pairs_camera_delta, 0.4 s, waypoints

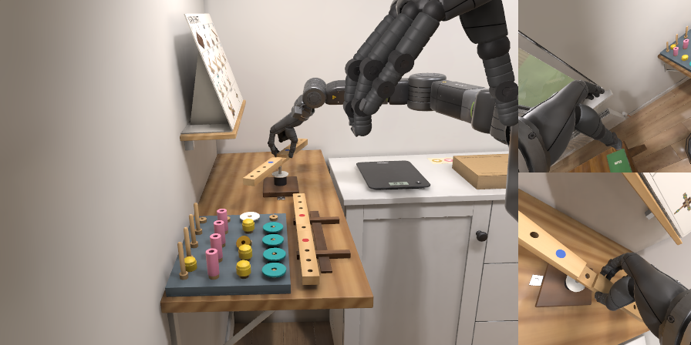R 79 -61 1379, 9 90 43, -90 -11 42, 27, tips 15 25 124, 24 68 125, 6 68 125, -10 42 56, -22 42 51. L 141 -48 352, 5 94 34, 100 -2 -10, 96, tips 15 12 123, 21 -106 124, 4 -106 125, -13 -107 122, -28 -104 102. Base. Camera 526, -5 -94 -34

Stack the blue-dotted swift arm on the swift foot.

R: position x=+0 y=+11 z=+4 rotation rx=-0.1 ry=+0.0 rz=+0.1 grip=-15 thumb thumb_x=+5 thumb_y=+42 thumb_z=-20 index index_x=-3 index_y=-21 index_z=-7 middle middle_x=-1 middle_y=-20 middle_z=-8 ring ring_x=+0 ring_y=+0 ring_z=+0 little little_x=+0 little_y=+0 little_z=+0 | L: position x=+0 y=+0 z=+0 | base forward=+0 left=+0 turn_left=+0.0
